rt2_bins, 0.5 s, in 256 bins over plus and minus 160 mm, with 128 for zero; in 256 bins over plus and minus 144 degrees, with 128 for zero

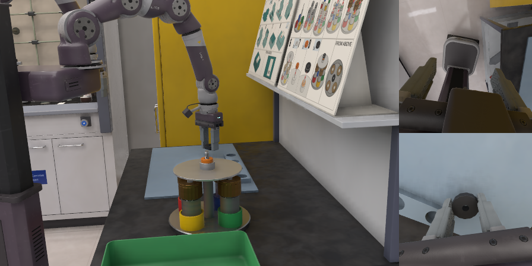R 366 -479 52, 0 0 -100, 51 86 0, 40. L 414 4 231, 0 0 -100, 0 -100 0, 94. Base. Camera -1024 -873 442, 93 29 -23, 29 -96 -4

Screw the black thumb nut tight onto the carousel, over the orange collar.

0 45 106 166 128 128 143 174 128 128 128 128 128 128 0 128 128 128
